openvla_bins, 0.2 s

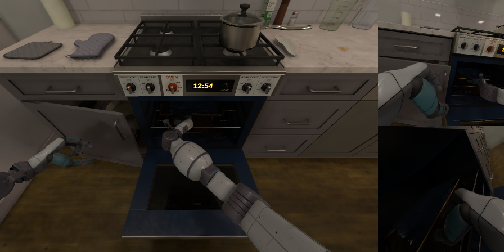R -47 -52 971, -25 -39 89, 96 -21 18, 23, tips 21 28 153, 22 88 155, 9 55 93. L -417 112 608, 61 26 75, 19 87 -46, 23, tips 21 -28 153, 22 -88 155, 9 -54 93. Base. Head 0 49. Camera 1216, 0 -66 -75

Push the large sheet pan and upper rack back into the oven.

125 120 135 128 128 128 52 128 128 128 128 128 128 128 128 128 128 128 128 128 128 128 49 128 128 128 128 128 128 128 128 128 128 128 128 128 128
